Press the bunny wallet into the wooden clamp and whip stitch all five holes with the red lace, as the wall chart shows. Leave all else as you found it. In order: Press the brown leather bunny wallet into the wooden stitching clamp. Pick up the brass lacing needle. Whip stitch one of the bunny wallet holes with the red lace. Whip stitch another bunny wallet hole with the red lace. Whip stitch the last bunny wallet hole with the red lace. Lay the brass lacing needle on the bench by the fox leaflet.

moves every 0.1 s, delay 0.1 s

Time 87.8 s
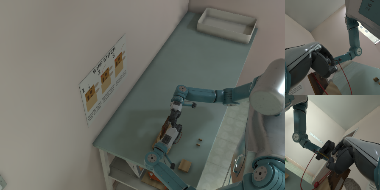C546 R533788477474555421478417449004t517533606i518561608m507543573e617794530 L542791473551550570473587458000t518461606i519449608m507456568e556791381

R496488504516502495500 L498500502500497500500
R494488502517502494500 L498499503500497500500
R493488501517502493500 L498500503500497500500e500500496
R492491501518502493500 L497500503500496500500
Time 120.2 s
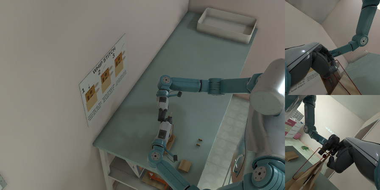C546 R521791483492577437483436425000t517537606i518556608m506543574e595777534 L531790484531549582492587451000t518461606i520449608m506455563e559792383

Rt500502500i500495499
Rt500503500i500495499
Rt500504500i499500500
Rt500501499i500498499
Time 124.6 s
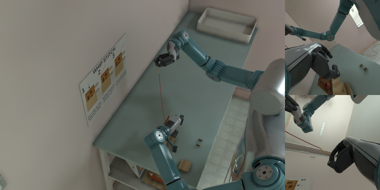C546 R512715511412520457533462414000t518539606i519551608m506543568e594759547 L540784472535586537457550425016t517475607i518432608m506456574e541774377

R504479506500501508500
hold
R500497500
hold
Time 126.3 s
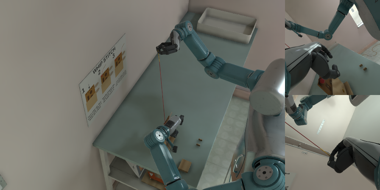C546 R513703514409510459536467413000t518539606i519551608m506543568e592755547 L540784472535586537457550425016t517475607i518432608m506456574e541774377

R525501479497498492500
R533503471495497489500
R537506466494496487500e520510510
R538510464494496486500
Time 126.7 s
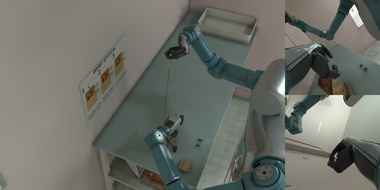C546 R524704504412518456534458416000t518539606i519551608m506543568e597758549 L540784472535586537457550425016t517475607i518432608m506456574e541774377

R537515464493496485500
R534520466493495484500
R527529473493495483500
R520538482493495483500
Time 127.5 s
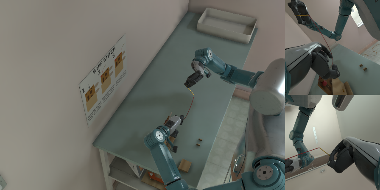C546 R544731485434544439516429431000t518539606i519551608m506543568e617772552 L540784472535586537457550425016t517475607i518432608m506456574e541773377

R501556500493495483500t500506497i501494497m500500497
R498555501494496483500
R495555503494496484500m500501498
R491555504494496484500
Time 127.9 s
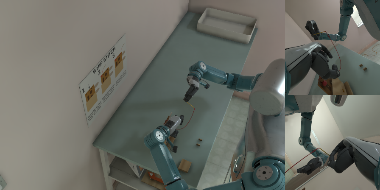C546 R545755485449551431503420440000t518539607i519551608m507544565e626782547 L540784472535586537457550425016t517475607i518432608m506456574e541774377

R488555503493496484500 L500500501
R487554501494496484500e495510486 L501500503
R485550496495496486500e489508486 L504500507
R483543491496497488500e484508485 L506500510
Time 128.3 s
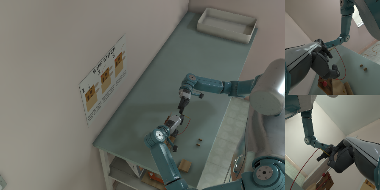C546 R541778485465553423488416448000t518539607i519551608m507545564e626789540 L540784472535586537457550425016t517475607i518432608m506456574e541774377

R485532489497498491500e485507486 L505500511
R489520491498499494500 L504500509
R494509495 L503500505
R498503498
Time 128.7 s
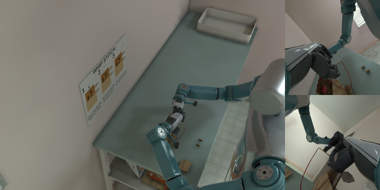C546 R536790481474552419480415452000t518539607i519551608m507545564e620792534 L543784476535586537457550425016t517475607i518432608m506456574e541773380

hold
hold
hold
L500502500503500498500t501498500i500503500
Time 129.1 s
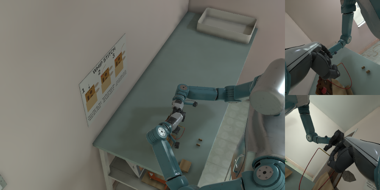C546 R535790481474553419479415451000t518539607i519551608m507545564e620792534 L543784476535586537457550425016t517475607i518432608m506456574e541774380

L499503500507500497500t501495500i500506500
L500505499512499494500
L500507499515499493500i500506500
L500508499516500492500t500498500i501506500
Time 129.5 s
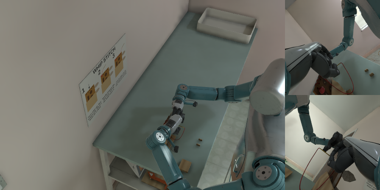C546 R535790481474553419479415451000t518539607i519551608m507545564e620792534 L543785477540578547461561432009t518471607i518437608m506456574e544778379

L501508500516500492500t500498500i501506500
L502510502516500492500t500497500i501506500
L504511504516500492500t500497500i501506500
L505510506513500494500t500496500i501506499
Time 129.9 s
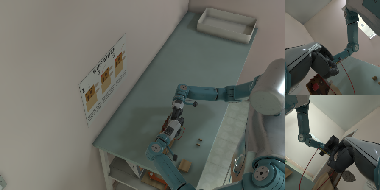C546 R535790481474553419479415451000t518539607i519551608m507545564e620792534 L544788478548560564469580448003t518468607i519444609m506456574e552786381

L505509507509500496500t500496500
L503505505505500498500t500496499
Lt500496500
Lt500496500
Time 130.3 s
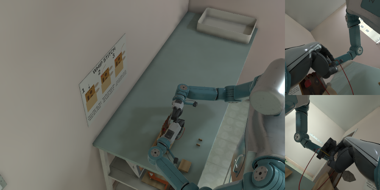C546 R535790481474553419479415451000t518539607i519551608m507545564e620792534 L545790480551549570474587458000t518463606i520449608m506456574e557791385

Lt500496500
Lt500500499
Lt500498498i500503498m500500499
Li500504498m500500497
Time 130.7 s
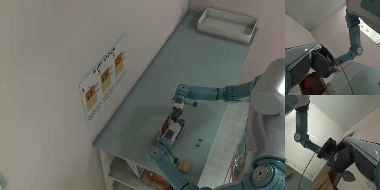C546 R535790481474553419479415451000t518539607i519551608m507545564e620792534 L545790480551550570474587458000t518461606i520448608m506456574e557791385

hold
Lt501497498i501505497m500500497
Lt501496498m500500497
Lt501495498i501505497m500500497
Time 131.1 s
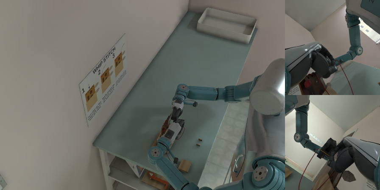C546 R535790481473553419479415451000t518539607i519551608m507545564e620792534 L545790480551550570474587458000t518461606i519449608m506456571e557791385

Lm500500497
Lt500497499i500503498m500500497
Lt500498499m500500497
Lm500500499
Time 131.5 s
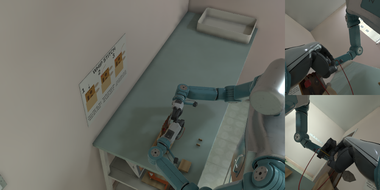C546 R535790481473553419479415451000t518539607i519551608m507545564e620792534 L545790480551550570474587458000t518461606i519449608m507456567e557791385

Rt500503498i500497498m500500499
Rt501500500i500499500m500500499
Rt500499500i500501500m500500501
Rt500498500i500502500m500500501
Rt500497500i500503500
Rt500494500i499508500m500500502
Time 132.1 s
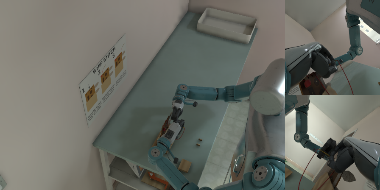C546 R535790481474553419479415451000t518538607i519552608m507545564e620792534 L545790480551550570474587458000t518461606i519449608m507456566e557791385

Rt500494501i499509500m500499505
Rt500497500m500499507
Rm500499507
hold
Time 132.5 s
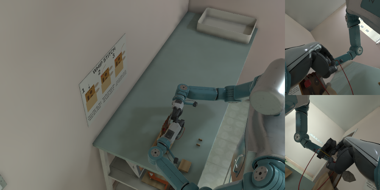C546 R535790481474553419479415451005t518532607i518561608m507544569e620792534 L545790480551550570474587458000t518461606i519449608m507456566e557791385

R501498503i500500499m500500503
R502494509
R502490512503500499500
R500488510509501497500 L499500501500499500500
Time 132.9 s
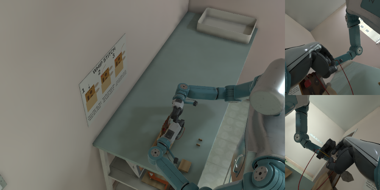C546 R536789483474553419479415451005t518533607i518561608m507544574e620792535 L545790480551550570474587458000t518461606i519449608m507456566e557791385

R497487506514502495500 L498500502500497500500
R495487503516502494500 L497500502500497499500
R494488501517502494500 L497500502500497499500
R493489501517502494500 L497500503500497500500
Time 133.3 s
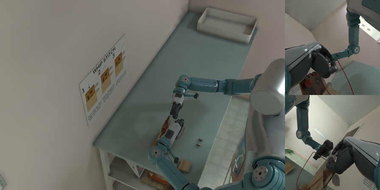C546 R535784486476567430473426438005t518533607i518561607m507544574e619785542 L545790481549549571475587457000t518461606i519449608m507456566e557791385

R492491502517502494500 L498500503500497501500
R489495503518502494500 L497499503500497500500
R487499503518502494500 L496499503500497500500
R486502504518502493500 L497499503500497500500
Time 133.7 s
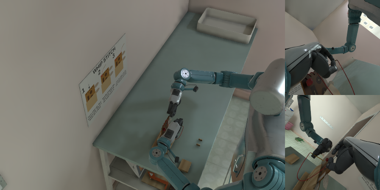C546 R532782487481585450465447423005t518533607i518561607m507544574e612775548 L543790482546550573477587456000t518461606i519449608m507456566e558791384

R486503504518503494500 L497500504500497500500
R485503504518503494500e476479499 L497500504500497500500
R487502503516502494500e477480497 L497500503500498500500
R489502503513502495500 L497500502500498500500
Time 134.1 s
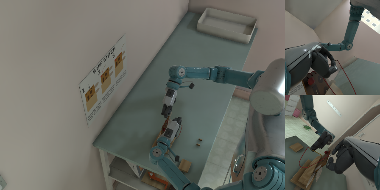C546 R526783490489596474458472414005t518533607i518561607m507544574e602767548 L542790484543550575479587455000t518461606i519449608m507456566e558792385

R493501502509501497500
R497501501505500499500 L500500501
hold
hold
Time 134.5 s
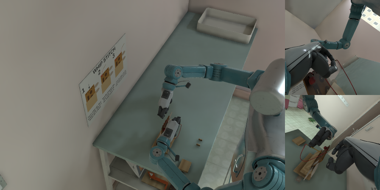C546 R523784491494599488456486411005t518533607i518561607m507544574e596762546 L541790484542549576480587455000t518461606i519449608m507456566e559792385

hold
hold
R500501501496500502500
R500502501492500504500
R500503503488500506500
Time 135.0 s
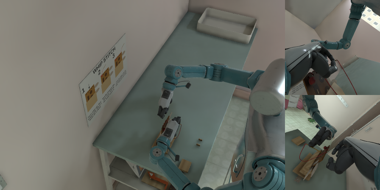C546 R523784492492598485456483412005t518533607i518561608m507544574e596763547 L541790484542549576480587455000t518461606i519449608m507456566e558792385

R499503503485500507500
R499504503483500508500
R500505503482500508500
R500505504482500508500
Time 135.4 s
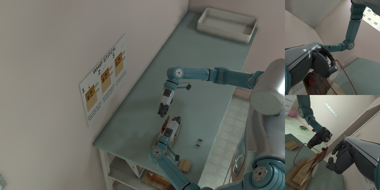C546 R522785492482591464459460418005t518533607i518561608m507544574e603769547 L541790484542550576480587455000t518461606i519449608m507456566e559792385

R499505503483500509500
R499506503483500509500
R500506502483500508500
R500505502486500506500
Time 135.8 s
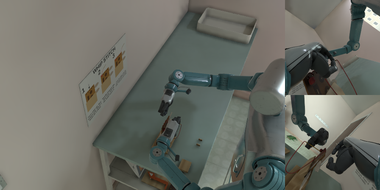C546 R522787493471577443466436431005t518533607i518561608m507544574e609778544 L541790484542550576480587455000t518461606i519449608m507456566e559792385

R500503501490500505500
R499502501
R500501500498500501500
R500500500
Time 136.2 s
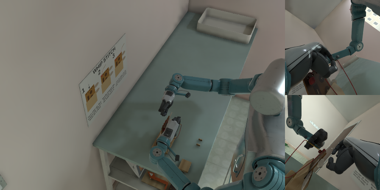C546 R522788493467567434470426440005t518533607i518561607m507544574e611784540 L541790484542550576480587455000t518461606i519449608m507456566e559792385

hold
hold
L499500501
R500500499501499499500 L498500502
R500500499501498499500 L497500502
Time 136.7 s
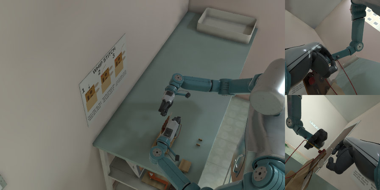C546 R522788493466567434470426440005t518533607i518561608m507544574e611784540 L541790484542550576480587455000t518461606i519449608m507456566e558792385

R500501499501498500500 L496500502
R500501498501497500500 L495499502
R500501498502496499500 L495499502
R500501498502495499500 L495500502
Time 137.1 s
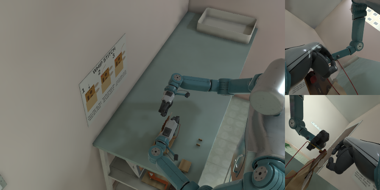C546 R522788492469568434472427438005t518533607i518561607m507544574e610783539 L540790485542549576480587455000t518461606i519449608m507456566e558791387

R500501497502496499500 L495500502
R500501497502495499500 L495500502500499500500e496497500
R500501496502493498500 L495500502500497500500
R499501495503492498500 L495500502500496500500
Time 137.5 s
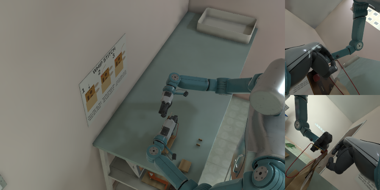C546 R522789491475570434475429434005t518533607i518561608m507544574e607782539 L538790486542549576480587455000t518461606i519449608m507456566e556790388

R500502495503491498500 L495499502500495500500
R500502495503491498500 L496499502500495500500
R500502495503491498500 L496500502500495500500
R500502495504491498500 L496500502500495500500
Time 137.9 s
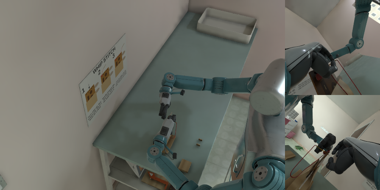C546 R522790489485573434482432429005t518533607i518561607m507544574e600779537 L535790487537549579483587453000t518461606i519449608m507456566e557790387

R500502495504491498500 L496500502500495500500
R500501495504492498500 L496500502500495500500
R500501495503493499500 L496500502500496500500
R500501497502495499500 L497500501500497500500
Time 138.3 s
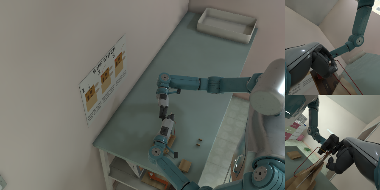C546 R523790487495577436489436424005t518533607i518561607m507544574e594775535 L533790488531549581486587452000t518461606i519449608m507456566e558791386

hold
hold
hold
Rt500505500i500495501 Lt500499500i501504497m500500501
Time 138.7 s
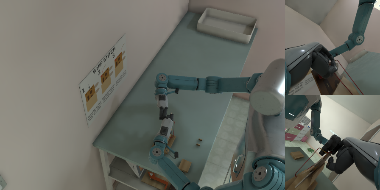C546 R523791486499578438492438422005t518533607i518561607m507544574e591774534 L533790489529549582488587452000t518461606i519449608m507456566e559792386

hold
Ri501495500
Ri501494499
Ri501494499 Lt500498499m500500499
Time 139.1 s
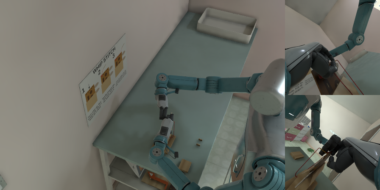C546 R523791486499578438492438422000t518537607i519556608m507544574e591774534 L533790489529549582488587452000t518462606i519449608m507456567e559792386

Rt500501500
Rt500502499i500496499
Rt500504500i499500500
Rt500502499i500498499
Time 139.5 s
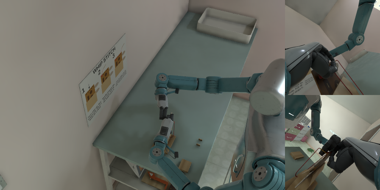C546 R523791486499578438492438422000t518538607i519551608m507544574e591774534 L533790489529549582487587452000t517462607i519449607m507456566e558792386

Rt501503498i501496498m500500498
Rm500500497
Rt500503498m500500497
Rm500500497
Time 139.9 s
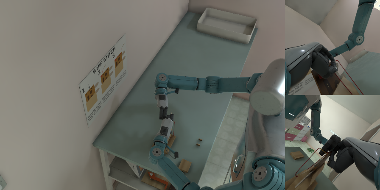C546 R523791486499578438492438422000t518539606i520551608m507544571e591774534 L533790489529549582487587452000t517462607i519449607m507456566e558792386

Rt500504498i500495497m500500497
Ri501495497m500500497
Rt500505498i501494497m500500497
hold
Rt501505497m500500497 Li501503498
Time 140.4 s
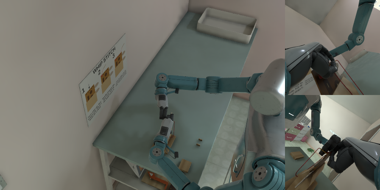C546 R523791486499578438492438422000t518539606i519551608m507544568e591774534 L533790489529549582487587452000t517462607i519449607m507456566e558792386

Lt500499499i500501499
Ri501494496m500500497 Lt500501500i499500500
R500501500501500500500 Li500499500
Lt500502500i500498500
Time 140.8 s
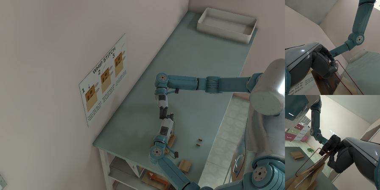C546 R523791486499578438492438422000t518539606i519551608m507544565e591774534 L533790489529550582487587452000t517462606i519449607m507456566e558792385

R500500500502500500500m500501499 Lt500507500i499491500m500501503
Lt500512500i498485500m500502504
R499500499 Lt500512501i498485500m500502504
R497501500501499500500 L500499499t500507501m500499505
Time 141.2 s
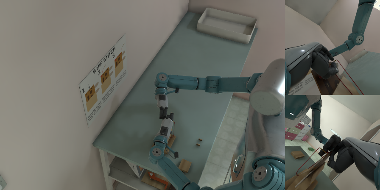C546 R523791486499580439492440421000t518539606i519551608m507545563e591774534 L533790489529550582487587452005t517469606i518440607m507457568e558792386

R490500501 L499498496t499502500
R481500503501500500500 L497496492t500500499m500498503
R477497504501501501500 L497494490499501500500
R477494505500501503500 L498493489498501500500
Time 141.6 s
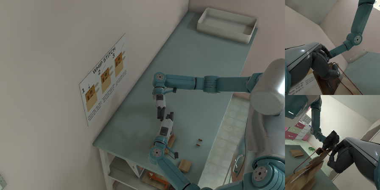C546 R519791487500580440492440420000t518539606i519551608m507545563e587771532 L532789487529550582487587452016t517475607i517431607m507456573e558792384

R482488508500502508500 L502493490494504502500
R488481511501503514500e502492509 L506493490489506504500
R492476513501504518500e510497517 L509493491486508505500
R494474513500504519500 L511493490485509505500
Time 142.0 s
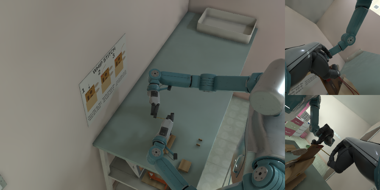C546 R511786490489580441497440420000t518539606i519551608m507545563e582765530 L533786482531557576482582445017t517475606i517431607m507456574e554789380

R496473513500505519500 L510495491486509504500
R498470513500505519500 L508495492487507504500
R501467513500504519500 L508496495489506503500
R503465512500504519500 L507497497492505503500e488486500
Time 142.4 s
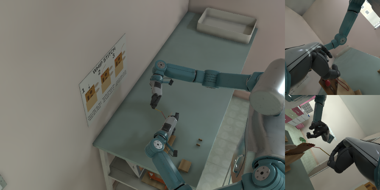C546 R508774496464574443508442419000t518539606i519551608m507545563e588766537 L537785478535573559470568433017t517475606i517431607m507456574e547782377

R504464512500504519500 L506499498493505502500
R505463512500504519500 L505499498493504502500
R505463512500504519500 L505498498493504502500
R505463511500504519500 L506498498493504502500
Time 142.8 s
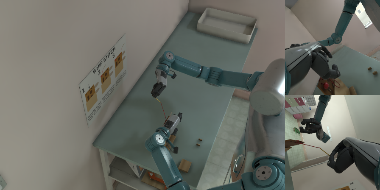C546 R509758501442561447519446418000t518539606i519551608m507545563e594766542 L540784476535581547463559428017t517475606i517431607m507456574e543777377

R505463511500504519500e509498509 L505499499494504502500
R506460512500504519500 L504499499495503502500
R508456513500504520500
R510453513500504520500
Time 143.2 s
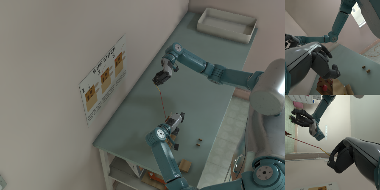C546 R510742506424543451527454416000t518539606i519551608m507545563e597766546 L542784475535586538458551425017t517475606i517431607m507456574e541773379

R510452513500504519500
R510452513500504519500 L500500500
R509459511500504516500e500491505
R507468508500503513500
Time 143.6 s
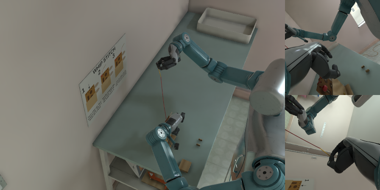C546 R514721512412521456534463414000t518539606i519551608m507545563e598763548 L542784475535586538457550425017t517475606i517431607m507456574e540773379

R504481505500501508500
R501493502
hold
hold
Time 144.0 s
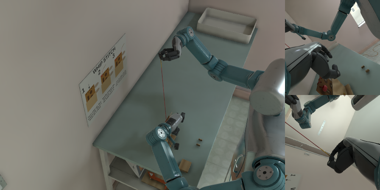C546 R516712514409510459536468413000t518539606i519551608m507545563e598761548 L542784475535586538457550425017t517475606i517431607m507456574e541773379

hold
R500497501
R499495502
R499494502
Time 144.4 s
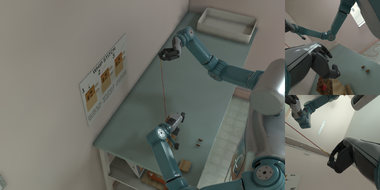C546 R516711515409510459536468413000t518539606i519551608m507545563e598761548 L542784475535586538457550425017t517475606i517431607m507456574e541773379

R499495502
R500496501
hold
hold
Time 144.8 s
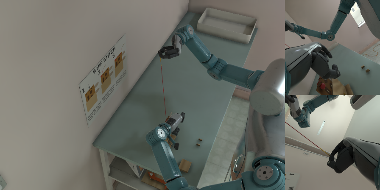C546 R516709515409510459536468413000t518539606i519551608m507545563e597759549 L542784475535586538457550425017t517475606i517431607m507456574e541773379

hold
hold
R506500495499500498500
R513501489498499496500
R523502480497498492500
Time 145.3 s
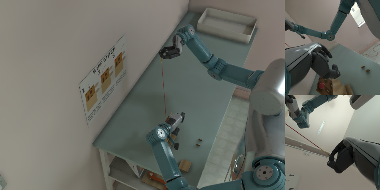C546 R517709514410511458536466413000t518539606i519551608m507545563e597760549 L542784475535586538457550425017t517475606i517431607m507456574e541773379

R530504473495497489500
R534507468494497487500e522508510
R535510467494496485500
R534515468493495484500
